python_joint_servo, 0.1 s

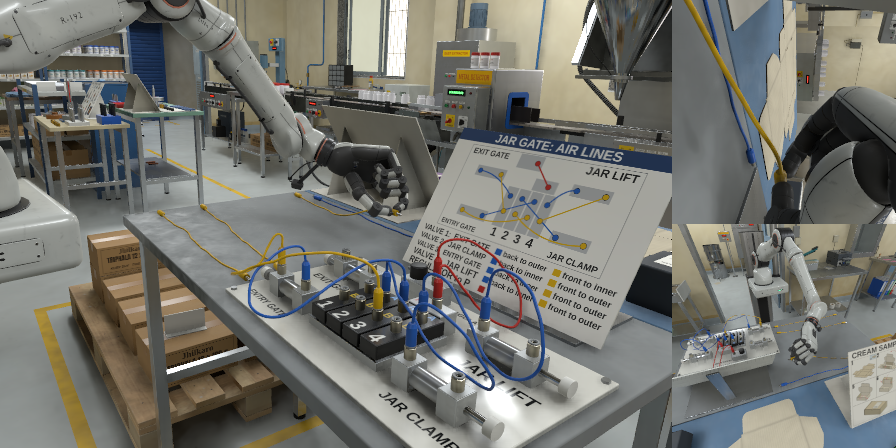R joints -10 62 74 104 -61 -94, 829 -95 78, -1 -80 -60, 99 -10 11, 0, tips 24 52 154, 26 80 157, 9 62 93, -13 57 83, -30 57 75. Torso joints 582. Base. Camera -2 -849 390, 63 72 -29, 76 -65 2
arm.servo_j([-0.173, 1.078, 1.288, 1.808, -1.066, -1.646])
arm.gripper.move(0.000)
arm.move_thumb(0.024, 0.052, 0.154)
arm.move_index(0.026, 0.080, 0.157)
arm.move_middle(0.009, 0.062, 0.093)
arm.move_ring(-0.013, 0.057, 0.083)
arm.move_little(-0.030, 0.057, 0.075)
torso.move(0.582)
base.move(0.000, 0.000, 0.000)

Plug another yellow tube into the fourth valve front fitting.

arm.servo_j([-0.146, 0.889, 1.523, 1.645, -1.021, -1.432])
arm.move_thumb(0.027, 0.066, 0.147)
arm.move_index(0.029, 0.066, 0.149)
arm.move_middle(0.009, 0.062, 0.090)
arm.move_ring(-0.015, 0.058, 0.081)
arm.move_little(-0.030, 0.058, 0.074)
